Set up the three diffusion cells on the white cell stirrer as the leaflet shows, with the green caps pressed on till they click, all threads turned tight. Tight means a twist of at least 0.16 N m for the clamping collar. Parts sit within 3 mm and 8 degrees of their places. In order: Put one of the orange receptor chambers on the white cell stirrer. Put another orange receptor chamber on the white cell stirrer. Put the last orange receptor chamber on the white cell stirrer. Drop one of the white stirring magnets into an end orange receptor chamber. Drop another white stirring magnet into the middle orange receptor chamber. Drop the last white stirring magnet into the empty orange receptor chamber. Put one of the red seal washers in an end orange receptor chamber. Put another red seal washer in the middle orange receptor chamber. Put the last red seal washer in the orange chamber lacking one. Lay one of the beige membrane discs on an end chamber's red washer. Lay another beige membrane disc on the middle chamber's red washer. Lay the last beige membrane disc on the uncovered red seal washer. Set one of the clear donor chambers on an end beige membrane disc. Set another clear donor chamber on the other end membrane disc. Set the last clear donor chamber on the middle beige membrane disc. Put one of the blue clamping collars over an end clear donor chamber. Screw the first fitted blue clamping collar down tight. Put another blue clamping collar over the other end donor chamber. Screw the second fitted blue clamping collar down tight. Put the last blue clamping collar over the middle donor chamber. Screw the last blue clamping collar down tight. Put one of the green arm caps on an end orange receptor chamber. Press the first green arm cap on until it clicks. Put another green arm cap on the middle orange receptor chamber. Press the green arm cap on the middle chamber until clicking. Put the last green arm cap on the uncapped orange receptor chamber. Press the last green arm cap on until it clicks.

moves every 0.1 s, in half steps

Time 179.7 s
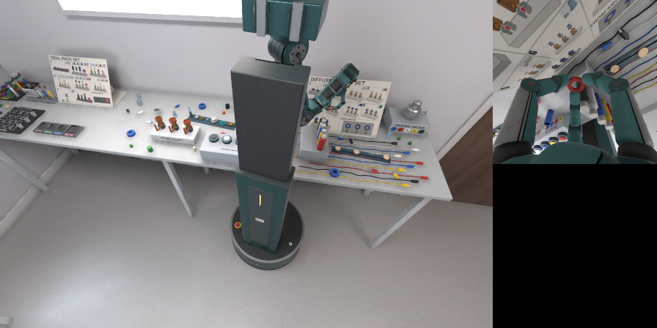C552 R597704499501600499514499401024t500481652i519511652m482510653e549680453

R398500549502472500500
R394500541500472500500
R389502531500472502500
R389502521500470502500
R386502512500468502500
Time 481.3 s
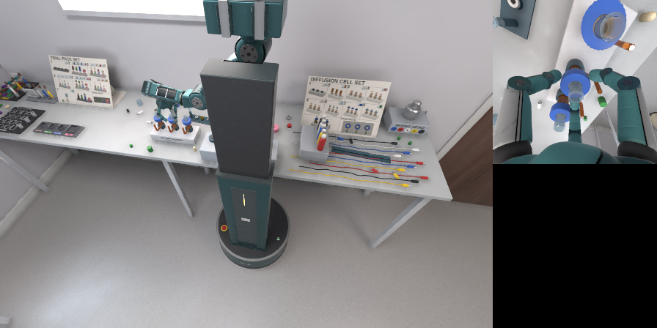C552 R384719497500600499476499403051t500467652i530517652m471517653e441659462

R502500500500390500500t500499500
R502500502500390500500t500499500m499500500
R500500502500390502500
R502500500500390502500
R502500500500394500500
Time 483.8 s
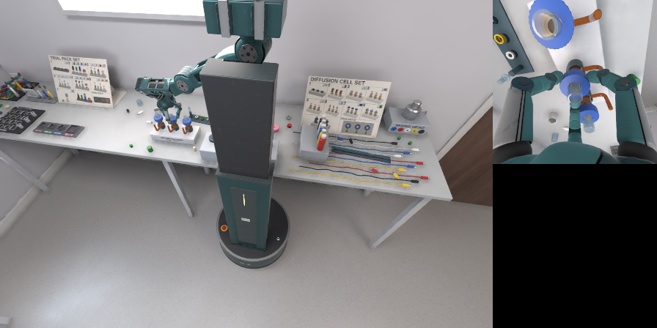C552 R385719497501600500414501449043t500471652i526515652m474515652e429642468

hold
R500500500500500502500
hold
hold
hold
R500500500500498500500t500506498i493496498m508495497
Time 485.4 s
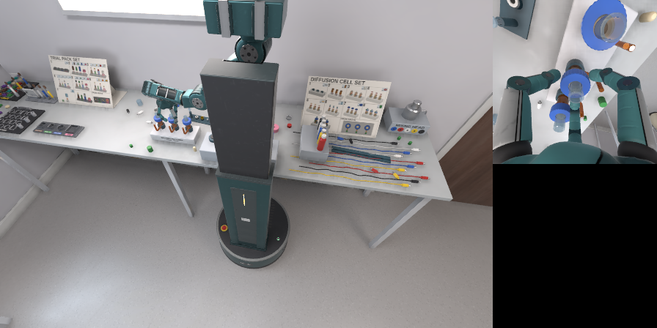C552 R384719497500600499476499403052t500466653i530517652m470517653e441659462

R502500500500390500500
R502500502500390500500
R502500502500390502500
R502500500500390502500
R502500500500392500500
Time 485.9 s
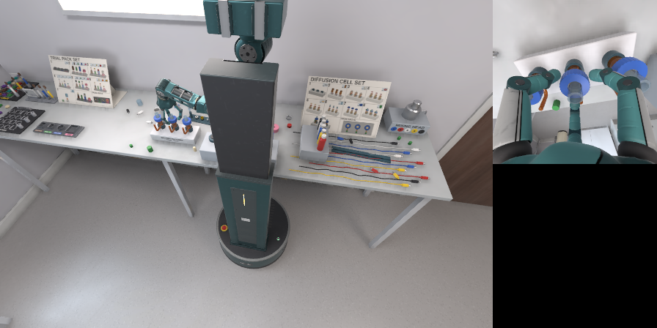C552 R385719497501600499567499426052t500466653i530517652m470517653e456670460

R500498502502426500500
R500500502502468502500
R500502500
hold
Rt500503500i499499500m503498500
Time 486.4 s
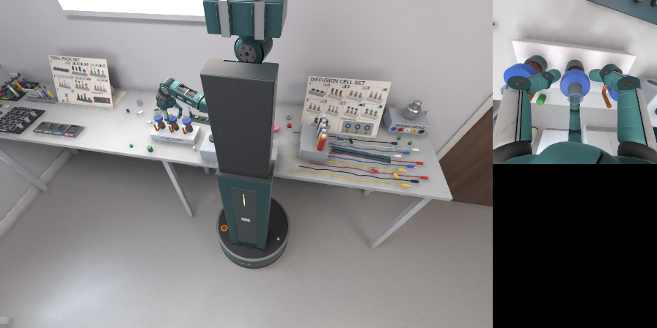C552 R384719498500600500583500444052t500466653i530517652m470517653e459672461

R502498500498502500500t500506500i496497500m506497500
R502500500498506500500t500506500
R500500500500538498500t500506500i496497500m501499499
R500502500500580498500t500503499i498499499m505497498
R500502498500606500500t500506497i493496497m510494496
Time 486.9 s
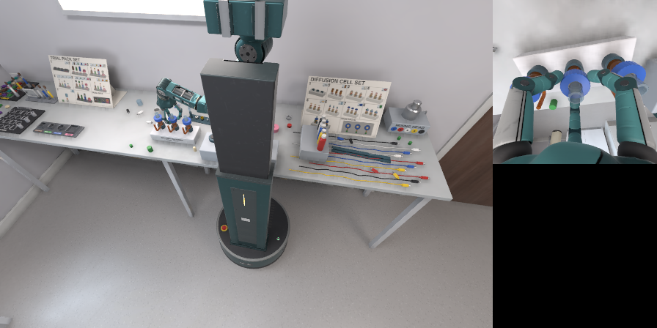C552 R385719498500600499557499418044t500470653i527515653m473516653e456671460

R500500500502612500500t500510496i488493495m515492494
R498500500502612498500t500511496i487493495m515491494
R498500500500612500500
R498500502500612500500
R498498502502612500500
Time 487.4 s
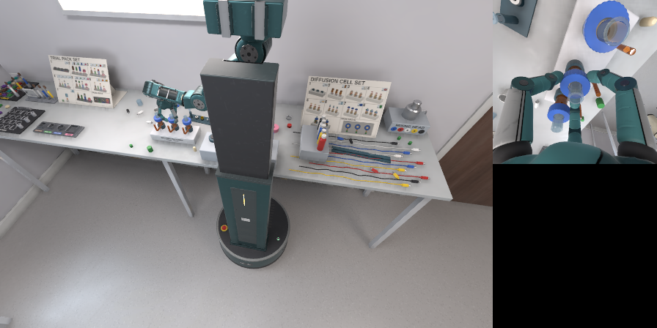C552 R385719497500600499462499408043t500471652i526515652m474515652e443661461

R500498502502602498500
R498498502500592500500
R498498502500578500500
R500498502500548500500
hold
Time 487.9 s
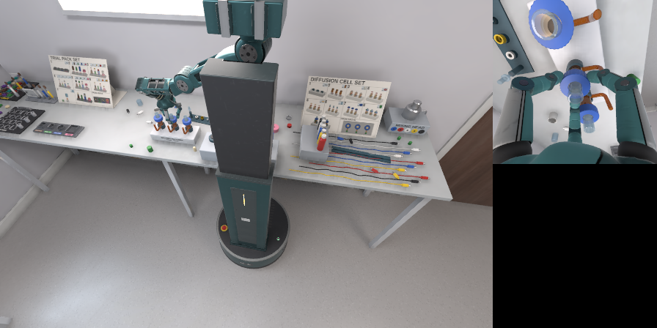C552 R385719497501600500414501449043t500471652i526515652m474515652e429642468

hold
Ri489494496m513492495
Rt500505498i494497498m507496498
R500500500500496500500t500499500i500500501m501500500
Ri501500500m499500500
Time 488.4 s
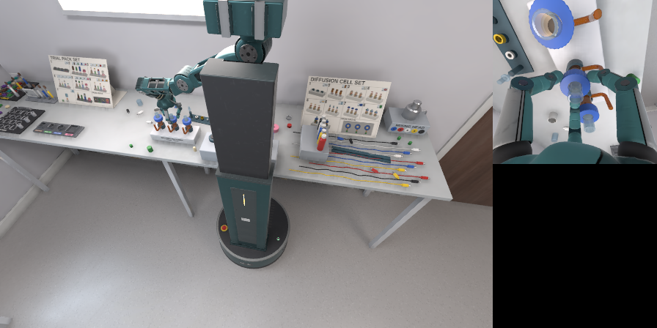C552 R385719497501600500415501448045t500469653i527516652m473515653e429642468

R500500500500494500500t500499500i501501500m499501500
Rt500498500i502501500m498501500
R500500500500488502500t500497500i503501500m497501500
R500500500500458502500
R502502498500422500500
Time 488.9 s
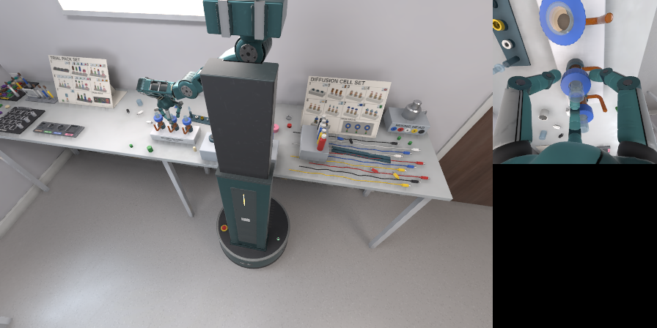C552 R384719498500600499428500431052t500466653i530517652m470517653e432648466

R502500498500402500500t500499500
R502500498500394500500m500500499
R502500500500390500500
R502500500500390500500
R502500500500390500500
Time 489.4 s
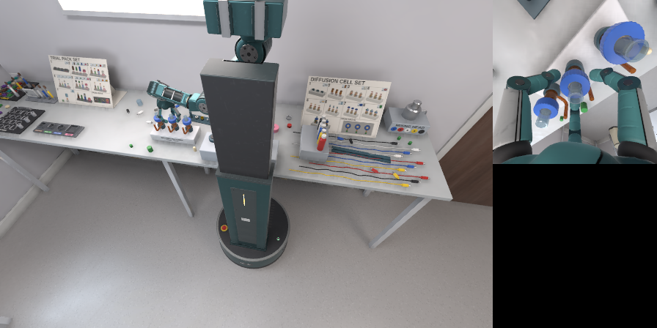C552 R385719497501600499515499401053t500465653i530517652m470517652e448665460

R502500500500390502500
R502500502500390502500
R502500502500394502500
R500498502502426500500
R500500502502468500500
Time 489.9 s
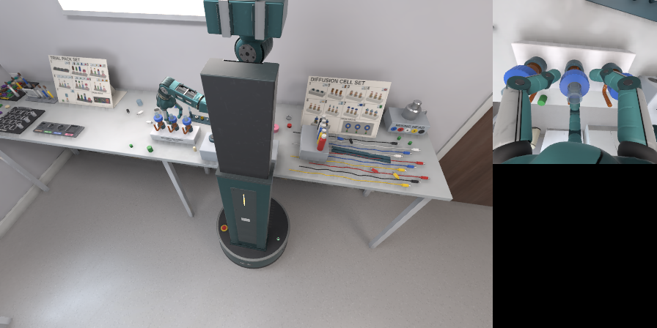C552 R384719498500600501582500443053t500465653i530517652m470517652e458672461

hold
R500502500498500500500
hold
R502498500
hold
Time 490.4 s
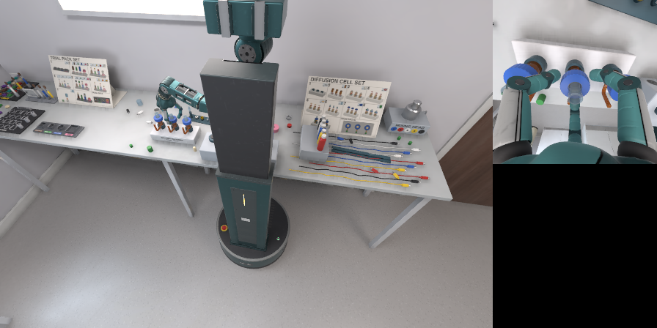C552 R384719498500600500583500444053t500465653i530517652m470517652e459672462

Rt500502500i499499500m501499500
R500500500500502500500t500506500i496498500m504498500
R500500500500506500500
R500500498500538500500t500506500i496498500m501500500
R500502498500580500500t500500499i496498500m499500500
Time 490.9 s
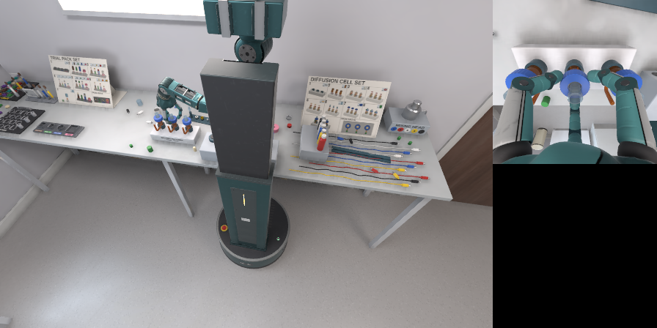C552 R385719497500600499571500430046t500470653i527516653m471517653e458672461

R500502498500604498500t500503499i499499500m502499500
R500502500500612498500t500506498i495497498m508496498
R498500500502612500500t500510497i490495496m512493496
R498498500502612500500t500511496i488493495m514492495
R498498502502614500500
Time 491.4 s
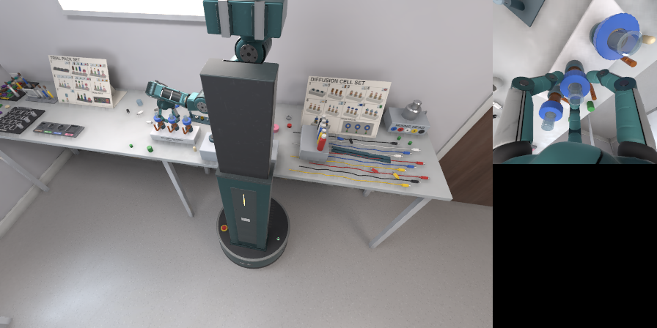C552 R385719497500600500480500402042t500472652i525515652m473516652e446664460

R498498502500612500500
R498498502500602500500
R498498502500592500500
R498498502500578500500
R498498500500548500500
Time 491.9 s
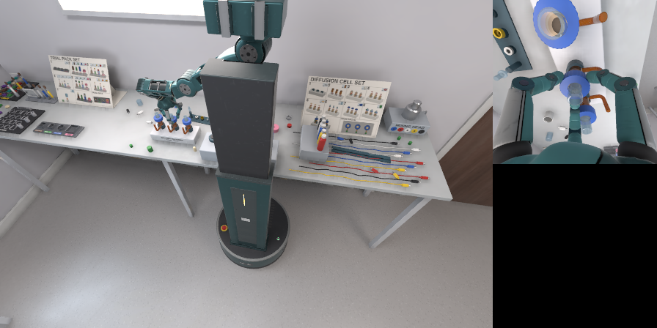C552 R385719497501600500416501446042t500472652i525515652m473516652e431645467

hold
R500498502
hold
hold
R498498500500498500500t500507498i492496497m509495497
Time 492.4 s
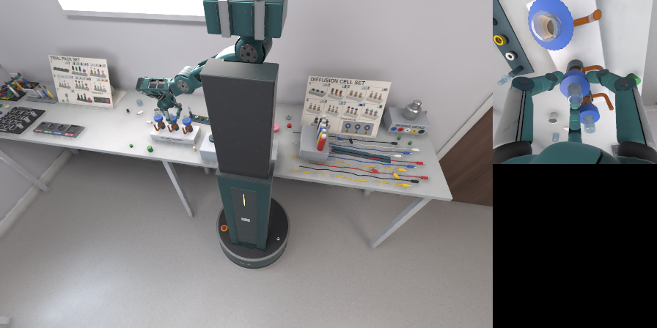C552 R385719497500600500414500449042t500472652i525514652m473516652e429642468

R498498500500496500500t500502499i498499499m503498499
R500498500500496500500t500499500i501500500m499500500
R500500500500496500500t500499500i501501500m499501500
R500500500500496500500t500498500i501501500m498501500
R500500500500488500500t500498500i502501500m498501500
